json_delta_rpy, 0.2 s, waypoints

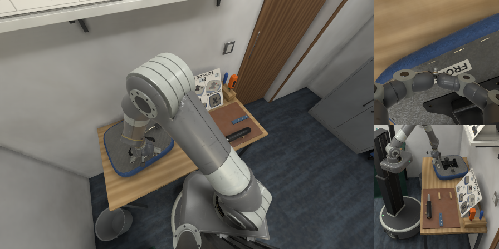R 289 415 125, 6 0 -100, -20 98 -1, 3, tips 0 -15 158, 30 100 174, 0 10 160, -30 100 174. Base. Head 5 57. Camera 9 163 932, 54 5 -84, 9 -100 0

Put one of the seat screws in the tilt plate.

{"arm": {"position": {"x": -4.6, "y": 26.8, "z": 0.5}, "rotation": {"roll": 0.6, "pitch": -0.4, "yaw": -9.0}, "grip": 0.00, "thumb": {"thumb_x": 0.0, "thumb_y": 3.9, "thumb_z": -2.1}, "index": {"index_x": 0.0, "index_y": -0.1, "index_z": 0.1}, "middle": {"middle_x": 0.0, "middle_y": -6.0, "middle_z": -3.0}, "ring": {"ring_x": 0.0, "ring_y": 0.5, "ring_z": 0.0}}}
